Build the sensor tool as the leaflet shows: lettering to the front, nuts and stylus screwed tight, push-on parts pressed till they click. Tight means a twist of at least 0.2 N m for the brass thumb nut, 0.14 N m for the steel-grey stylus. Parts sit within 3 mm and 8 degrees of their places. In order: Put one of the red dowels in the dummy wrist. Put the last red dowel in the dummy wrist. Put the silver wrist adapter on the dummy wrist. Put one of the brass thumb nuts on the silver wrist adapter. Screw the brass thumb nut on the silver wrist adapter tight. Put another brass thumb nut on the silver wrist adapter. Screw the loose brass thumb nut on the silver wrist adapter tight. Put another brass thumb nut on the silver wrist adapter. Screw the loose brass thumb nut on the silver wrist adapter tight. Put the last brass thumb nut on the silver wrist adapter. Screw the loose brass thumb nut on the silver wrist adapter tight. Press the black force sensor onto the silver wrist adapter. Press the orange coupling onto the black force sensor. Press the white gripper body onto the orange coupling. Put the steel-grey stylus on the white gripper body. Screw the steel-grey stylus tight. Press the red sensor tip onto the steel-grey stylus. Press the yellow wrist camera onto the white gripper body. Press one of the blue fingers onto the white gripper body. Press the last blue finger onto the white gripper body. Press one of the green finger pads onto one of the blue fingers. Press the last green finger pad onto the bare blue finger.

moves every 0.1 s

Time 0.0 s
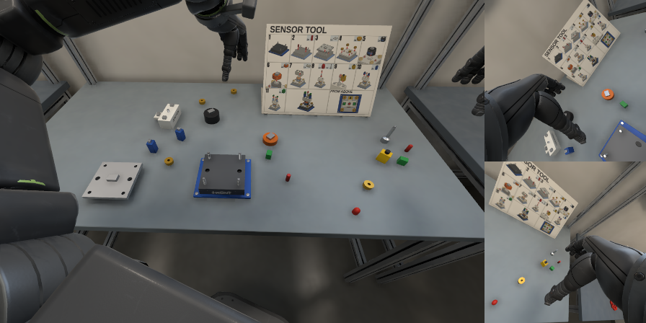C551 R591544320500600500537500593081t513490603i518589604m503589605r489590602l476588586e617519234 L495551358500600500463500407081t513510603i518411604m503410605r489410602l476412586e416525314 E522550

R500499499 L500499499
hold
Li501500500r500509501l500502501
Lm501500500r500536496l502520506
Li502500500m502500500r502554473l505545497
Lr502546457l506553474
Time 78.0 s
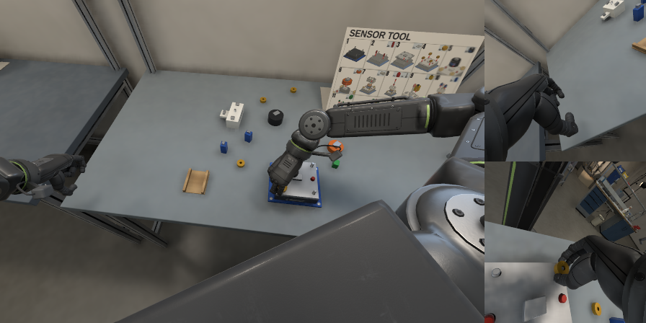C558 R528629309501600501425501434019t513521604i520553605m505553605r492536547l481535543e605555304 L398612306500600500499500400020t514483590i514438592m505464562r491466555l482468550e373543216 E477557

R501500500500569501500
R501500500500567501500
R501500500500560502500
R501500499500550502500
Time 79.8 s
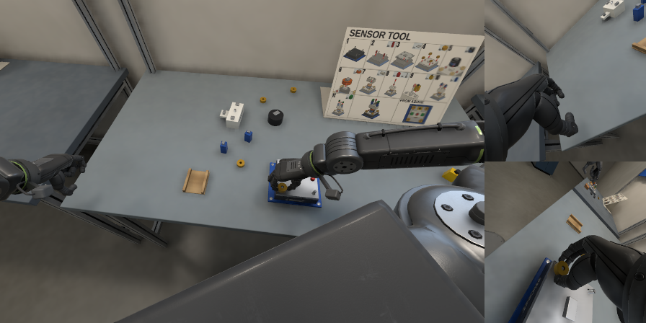C558 R528629309500600500401500517023t512520604i520556606m506556606r492536547l481535543e615552289 L398612306500600500499500400020t514483590i514438592m505464562r491466555l482468550e373543216 E477557

R501500499500457499500t500495500i499506500m500506499r500499501l500500501
R500499499500445500500t500496500i500507500m500508499r500499504l500500502
R499499499499436501500t501498500i500506499r500499503l500499503e476506538
R498498499499431501500i500502500m500503500r500499506l501498505
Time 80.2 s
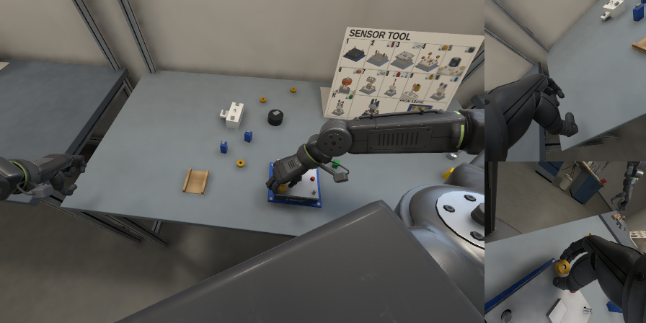C558 R529629309502600501403502474034t512516604i520562606m506562605r492535549l481535544e611554296 L398612306500600500499500400020t514483590i514438592m505464562r491466555l482468550e373543216 E477557

R498498499499429501500m500499500
R499498500499428500500i500499500l500500502
R500498500499428500500r500500502l500500501e453505546
R500498499499427499500l500500501e446496547
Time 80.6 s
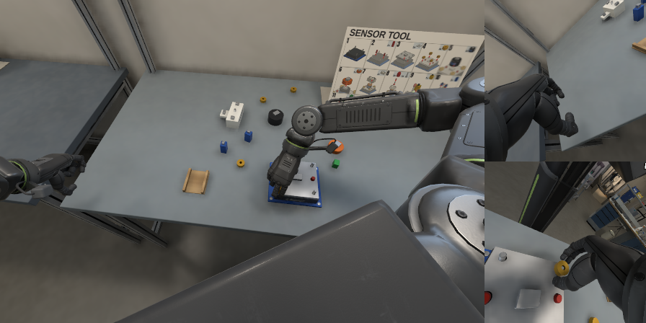C558 R528629309500600501448501415034t513516604i520563605m506563605r492534554l482533548e600556309 L398612306500600500499500400020t514483590i514438592m505464562r491466555l482468550e373543215 E477557

R500499499499427499500e439483547
R500499500500427499500e432468546
R500499501500428499500e425457540
R501499501501429498500l501500501e424453532
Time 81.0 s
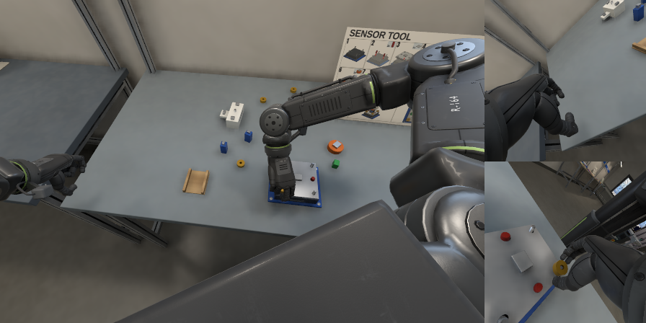C558 R527629309499600500533500405034t513516604i520562605m506562605r492534555l482533549e581549323 L398612306500600500499500400020t514483590i514438592m505464562r491466555l482468550e373543215 E477557

R503499501501437498500e431459522
R503498501501448498500e442468513
R503498501501466499500
hold
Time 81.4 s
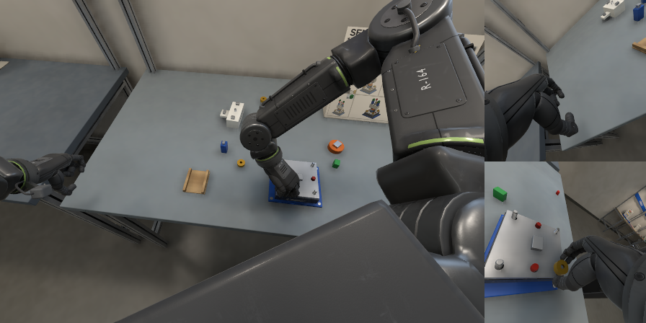C558 R528628309500600500578500438034t513516604i520562605m506562605r492534555l483533550e563537329 L398611305500600500499500400020t514483590i514438592m505464562r491466555l482468550e373543215 E477557

hold
hold
R501500500500499500500
hold
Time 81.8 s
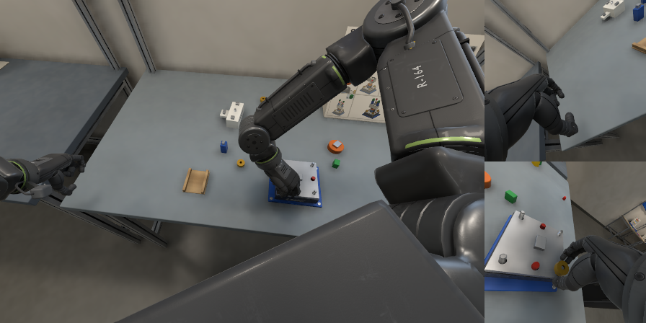C558 R528628309500600500584500446034t513516604i520562605m506562605r492534555l483533550e561536329 L398611305500600500499500400020t514483590i514438592m505464562r491466555l482468550e373543215 E477557

hold
R501500499500504500500t500503500i500498500m500497500
R501500499500508500500t500505500i500495500m500495500
R501500499500508500500m500495500
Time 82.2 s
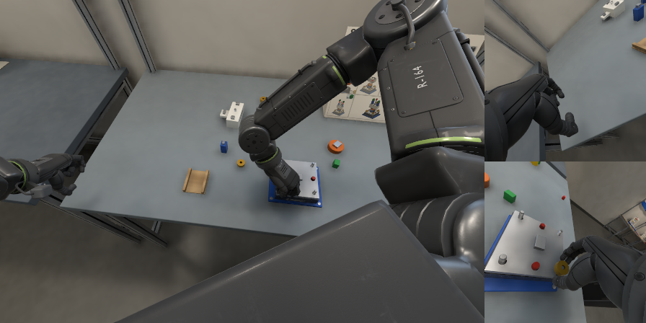C558 R528628309500600500583500445032t513517604i520562605m506561605r492534555l483533550e562537329 L398611306500600500499500400020t514483590i514438592m505464562r492466555l482468550e373543215 E477557

R501500499500506500500t500504500i500495500m500495500e501499500
Rt500504500i500495500m500495500
R501500499500505500500t500504500i500495500m500499500
R501500499501518500500t500503499i500499499m500498499
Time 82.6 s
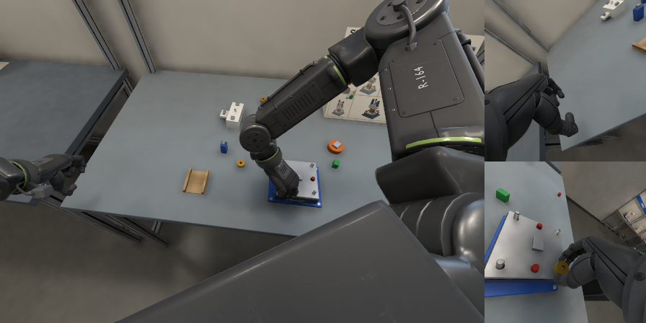C558 R528629309500600500580500439023t513521605i520556606m506556606r492534555l483533550e562537329 L398612306500600500499500400020t514483590i514438592m505464562r491466555l482468550e373543215 E477557

R500500500501534500500t501511497i499496498m499495497r500500499l500500499
R501500500501550500500t502518494i499492497m499491496r500500497l500500498e534506491
R501500499500560501500t502513496i499493498m499493497e549513485
R501499499500566501500m500493498l500500498e561524477
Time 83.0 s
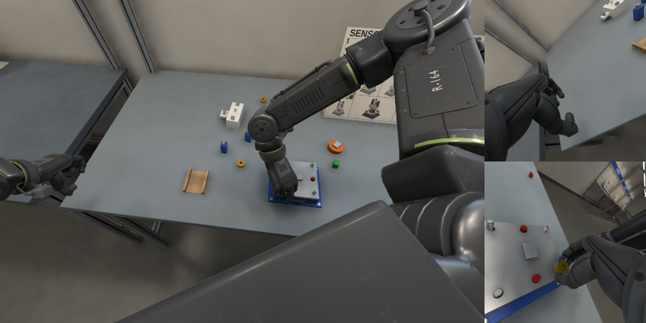C558 R528629309501600501545500411020t512524604i520556605m505556605r492534553l482533548e571539326 L398612305500600500499500400020t514483590i514438592m505464562r491466555l482468550e373543215 E477557

R500499498500568501500t502514496i498492498m500492498r500500498l500500498e570533469
R501499499500569501500t501516495i498491498r500500498e571536460 Le500500502
R501499499500569501500t501519494i498491498m500492497r500500498l501500498e566530454
R501499499500570500500t501520493i499491497r500500498
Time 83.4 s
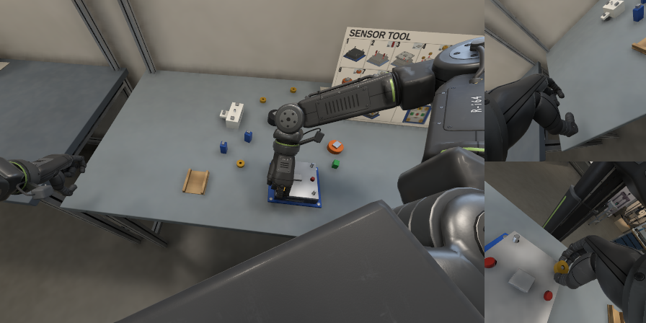C558 R528629309500600501482501402020t513523604i520555605m505554605r492534551l482533547e592549316 L398612305500600500499500400020t514483590i514438592m505464562r491466555l482468550e373543215 E477557

R501499499500570500500r500500498l500501498
R501499499500570501500r500500498l500500498
R500500499500569501500
R500499499501565502500t503519494i498491498r500501498l500501498
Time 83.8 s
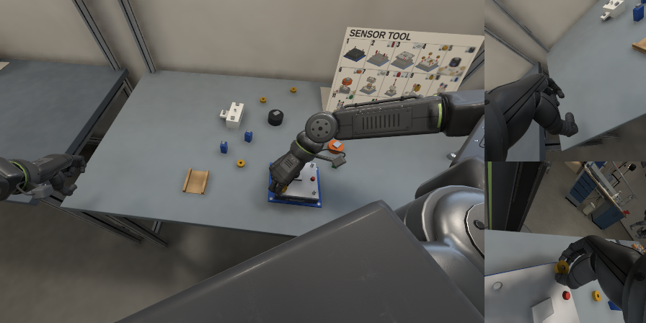C558 R528629309502600500414501449019t512524604i520555605m505555605r492534549l482534544e608552301 L398612306500600500499500400020t514483590i514438592m505464562r491466555l482468550e373543215 E477557

R500499499501560501500
R500499499501552501500
R499499499501543502500
R499499499501529502500t502518494i498489496m500490496r499501500
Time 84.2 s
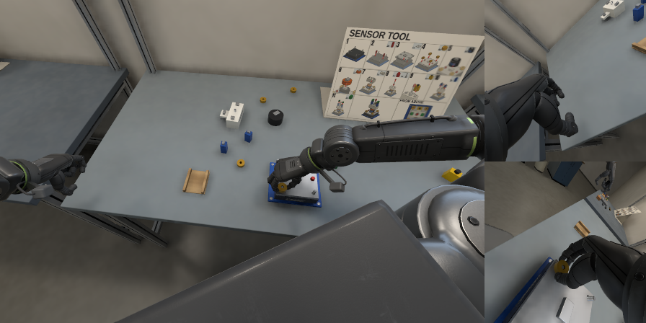C557 R528629310502600500400502507019t513524604i520556605m505555605r492535547l482535543e615552290 L398612306500600500499500400020t514483590i514438592m505464562r491466555l482468550e373543216 E477557

hold
hold
hold
hold
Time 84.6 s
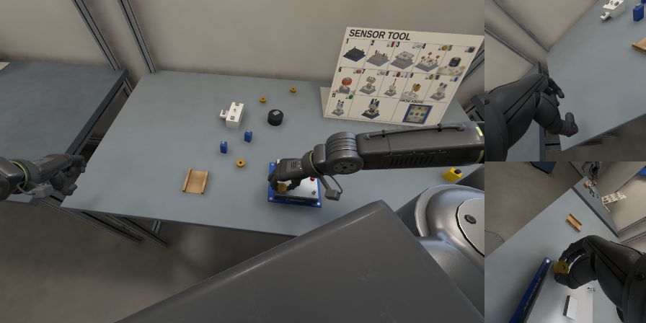C558 R528629310500600500402500520019t513523604i520555605m505555605r491535547l482535543e615552289 L398612306500600500499500400020t514483590i514438592m505464562r491466555l482468550e373543216 E477557

hold
Rt501515496i499493499m500494498
Rt500505499i500498500m500498500
R500499499500499500500t500499500i500501500m500501500
R500500499500497500500t500499500m500501500
R500500499500486500500t500499500i500502500m500502500
R501500499500473499500t500498500i500503500m500502500
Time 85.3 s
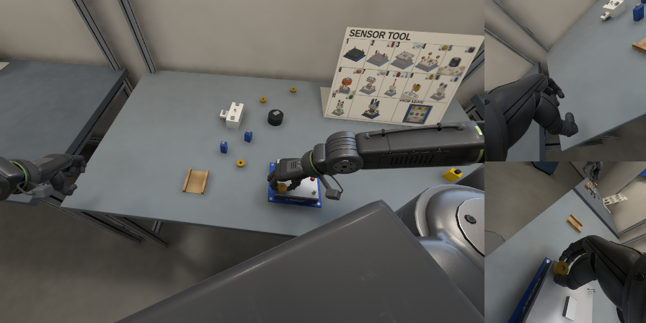C558 R528629309500600500402500518023t513521604i520557605m505556605r491535547l482535543e615552289 L398612306500600500499500400020t514483590i514438592m505464562r491466555l482468550e373543216 E477557

R501500499500458499500t500496500i500505500m500505500r500500501l500500501
R500499499499447500500t500496500i500505500m500506500r500499504l501498502
R499499500499438501500i500502500m500505500r500499503l500498504
R498498500499433501500i500501500m500502500r500499506l500499503
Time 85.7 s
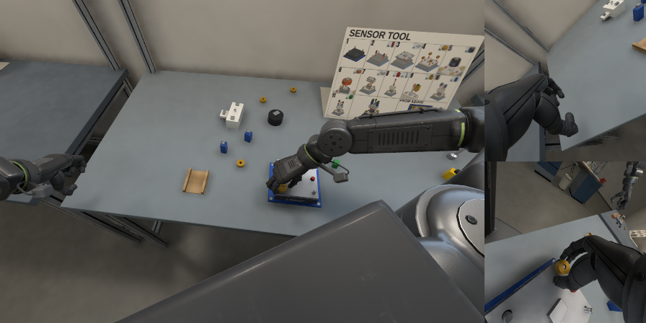C558 R529629310502600501406502467032t513517604i520562605m505562605r491534550l482533545e611553296 L398612306500600500499500400020t514483590i514438592m505464562r492466555l482468550e373543216 E477557

R498498499499430501500l500500502e462501548
R499498499499429501500m500499500l500500501
R499498499499429500500r500500502l500500501e452500547
R500499499499429500500l500500501
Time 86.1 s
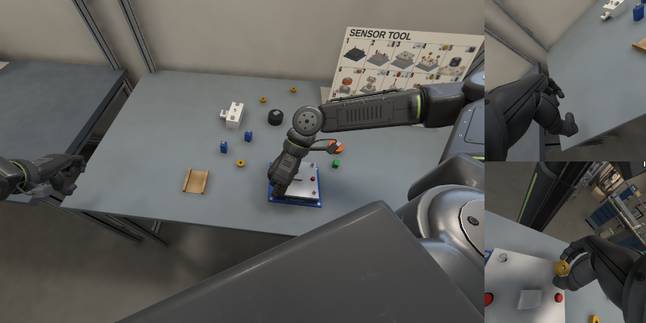C558 R528629309500600501446501416033t513517604i520562605m505563605r491534554l482533547e599553310 L398612306500600500499500400020t514483590i514438592m505464562r491466555l482468550e373543215 E477557

R499499499499429499500l501500501e442489544
R500499500500428499500l501500501e437478542
R500499500500428499500l501500501e429465538
R501499500501430499500l500500501e427460531
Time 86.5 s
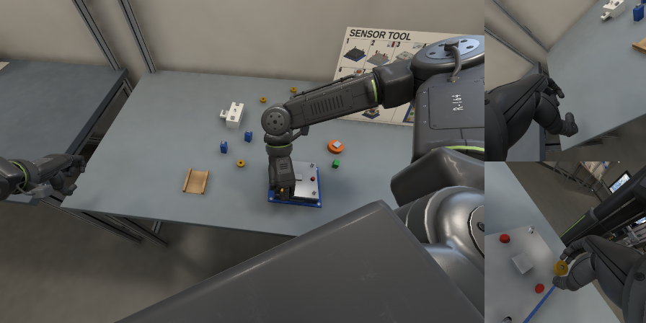C558 R528629309499600500529500404033t513517604i520562605m505562605r491534555l482533548e581548323 L398612306500600500499500400020t514483590i514438592m505464562r491466555l482468550e373543215 E477557

R502499501501438498500l500500502e434464522
R503498501501449498500e448472514
R503499501501466498500
hold
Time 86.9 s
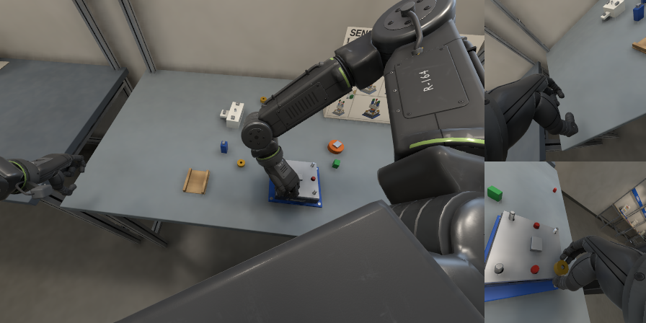C558 R528628309500600500575500434033t513517604i520562605m505562605r491534555l482533550e565538329 L398612305500600500499500400020t514483590i514438592m505464562r491466555l482468550e373543215 E477557

hold
hold
hold
R500500499500500500500
Rt500503500i500498500m500497500
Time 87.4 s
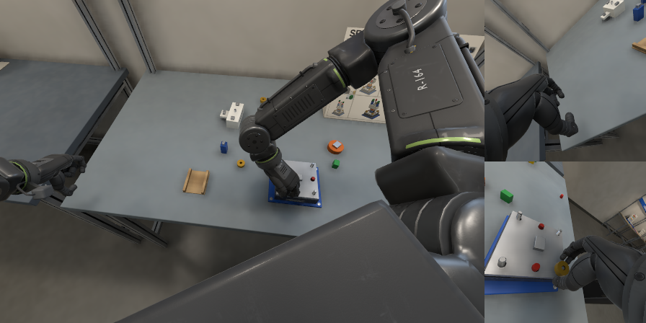C558 R528629309500600500581500442033t513517604i520562605m505562605r491534555l482533550e562538329 L398612305500600500499500400020t514483590i514438592m505464562r492466555l482468550e373543215 E477557

R501500499500503500500t500505500i500496500m500495500
R501500499500506500500m500495500
R501500499500506500500t500504500i500496500m500495500
R501500499500505500500t500504500i500496500m500495500
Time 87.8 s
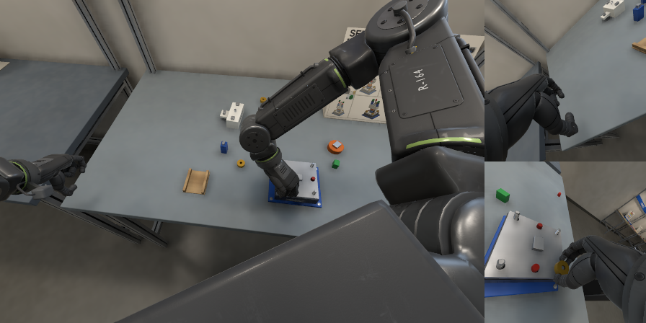C558 R528629309501600500579500439024t513521604i520558605m505557605r491534555l482533550e563539329 L398612305500600500499500400020t514483590i514438592m505464562r491466555l482468550e373543215 E477557

Rt500504500i500496500m500499500
R501499500500505500500t500499500i500496500
R501500500500517501500t500505499i499499500m500496499
R501500499500533501500t501513496i499496498m500492497r500500498l500500498e523504494
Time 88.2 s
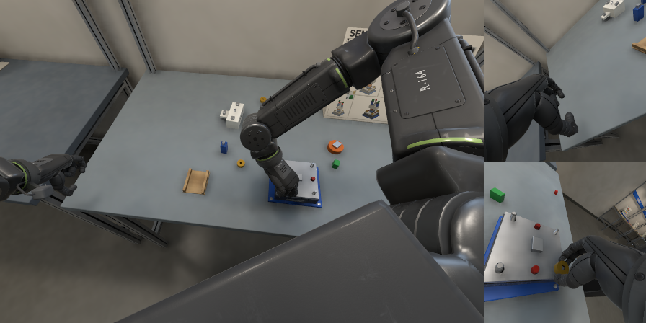C558 R528629309501600500575499433023t512521605i521556605m505557606r491534555l482533550e565539329 L398612306500600500499500400020t514483590i514438592m505464562r491466555l482468550e373543215 E477557

R501500499501549501500t502516495i499494498m500491496l501500498
R501500499500560500500t502514496i499494498m500492497r500500497
R501499499500566500500t502514496i499493499m499492497l501501498e557520477
R501499499500568500500t502516495i498492498m499491497r500500498l501500498e565529469
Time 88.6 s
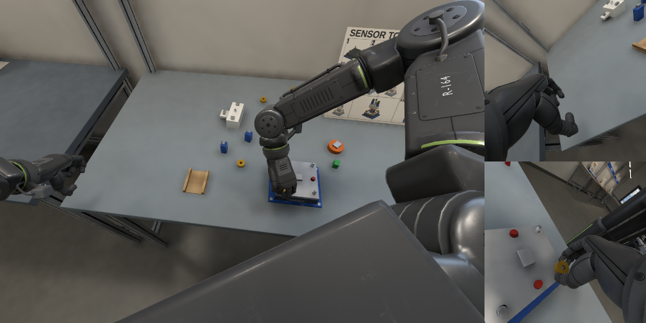C558 R528629309500600500535500406020t513523604i520556605m506556605r491534553l482533548e578541324 L398612305500600500499500400020t514483590i514438592m505464562r491466555l482468550e373543215 E477557

R501499499500569501500t502518495i498491498m499490497r500500498e569534460 Le500500503
R501500499500569501500t502520493r500500498l500500498
R501500499500569501500t501521493i499491497m500490496r500500498l500500498
R501500499500569500500r500500498
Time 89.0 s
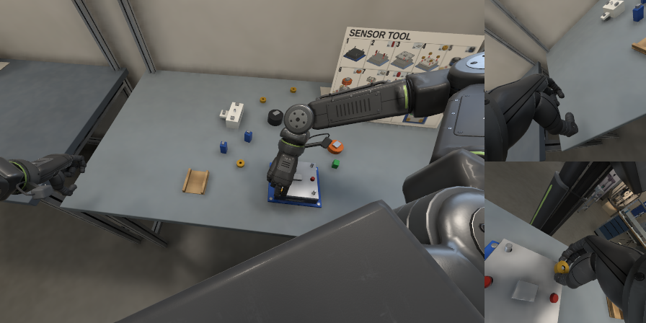C558 R528629309501600500453500411019t513523604i520555605m505555605r492534551l482534546e597550312 L398612305500600500499500400020t514483590i514438592m505464562r492466555l482468550e373543215 E477557

R500500499500568500500r500501498l500500498
R500499500501568501500
R500499499501564501500
R500499499501560502500t503521493r500501498l500501499
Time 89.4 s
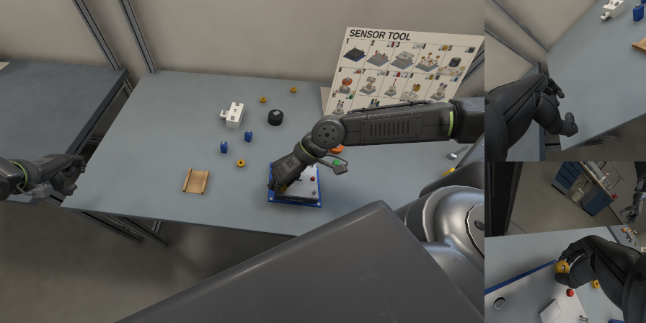C557 R528629310502600500406502466019t512524604i521555605m505555605r492535549l482534544e610552297 L398612306500600500499500400020t514483590i514438592m505464562r491466555l482468550e373543216 E477557

R500499499501551502500
R500499499501543502500
R499499499501528502500
R499499499500516501500
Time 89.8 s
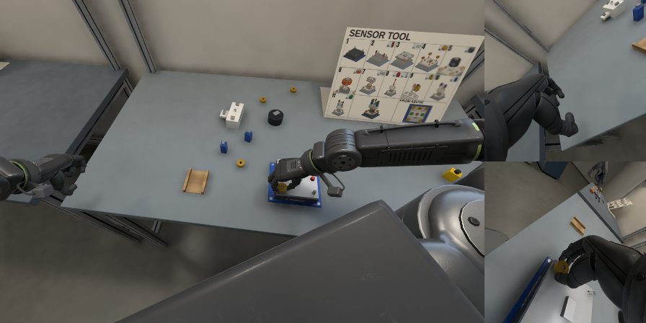C557 R528629310501600500401501515019t513524604i521555605m505555605r492535547l482534543e615552289 L398612306500600500499500400020t514483590i514438592m505464562r492466555l482468550e373543216 E477557

hold
R500499499500502500500
hold
hold
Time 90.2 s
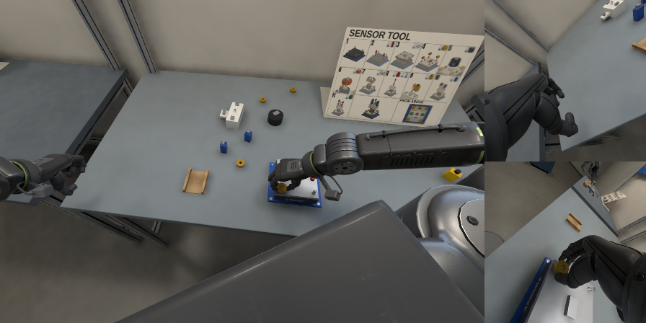C558 R528629309500600500402500521019t513524604i521555605m505555605r492535547l482534543e615552288 L398612306500600500499500400020t514483590i514438592m505464562r491466555l482468550e373543216 E477557

Rt502515495i498493498m500492497r500501500
R500500500500499500500t501505499i499498499m500497499
Rt500499500i500501500m500501500r500499500
R500500500500497500500t500499500i500501500r500499500
R500500499500486500500t500499500i500502500m500502500
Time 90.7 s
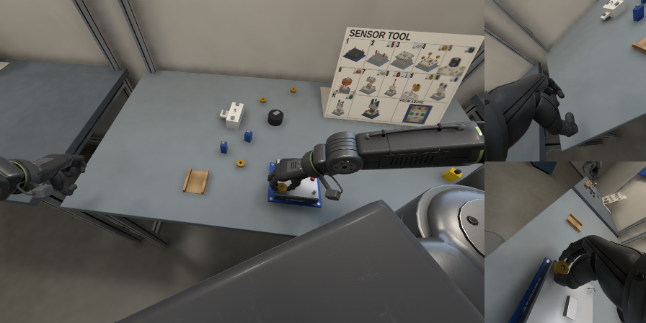C557 R528629310500600500402500520023t513521605i521557605m505556605r492535547l482534543e615552289 L398612306500600500499500400020t514483590i514438592m505464562r491466555l482468550e373543216 E477557

R500500499500473500500t500498500i500503500m500503500
R501500499500458500500t500495500i500506500m500506500r500500501l500500501
R500499500500447500500l501498502
R499498499499439501500i500502501r500499505l500499504
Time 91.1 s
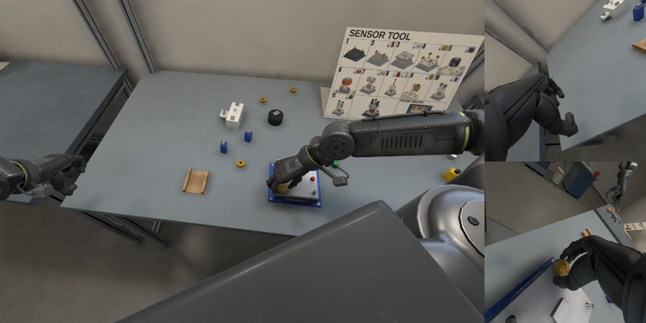C558 R529630310502600500401502483031t513518605i521562605m505561605r492535548l482534544e613552293 L398612306500600500499500400020t514483590i514438592m505464562r491466555l482468550e373543216 E477557

R498498499499433501500r500499504
R498498499499430501500i499499500l500500502
R499498499499429500500i499500500r500500502l500500501
R499498499499429500500l500500501e452500547
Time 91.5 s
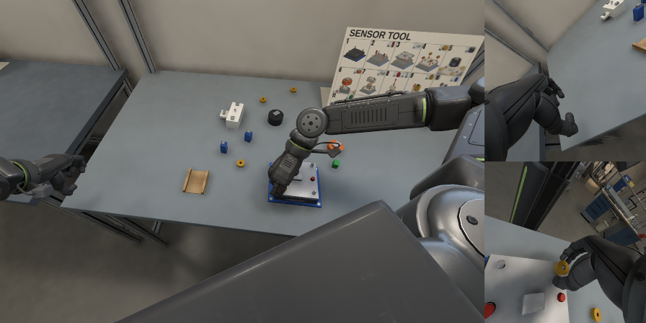C558 R528629309500600501445501416033t513516605i520562605m505563605r492534552l482533547e603553307 L398612306500600500499500400020t514483590i514438592m505464562r491466555l482468550e373543215 E477557

R500499499499429499500r500500502
R500499499499429499500l500500501e442489544
R500499500500429499500r500500502l501500503e438480541
R500499500500429499500e430466538 Le500499501
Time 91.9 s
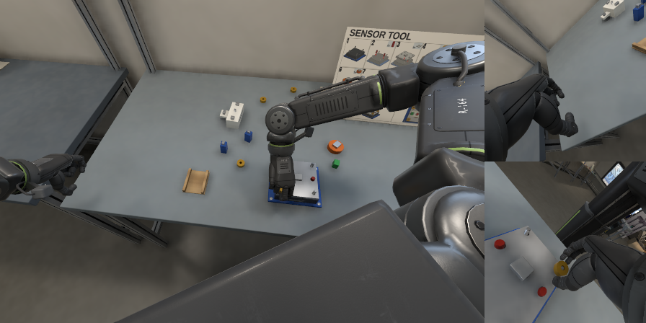C558 R528629309499600500519500402034t513516605i520562606m505563605r492534554l482533549e587551320 L398612306500600500499500400020t514483590i514438592m505464562r491466555l482468550e373543215 E477557

R501499501501431499500l500500501e427460531
R502499501501438499500e433464522
R503499501501449498500
R503498501501466498500
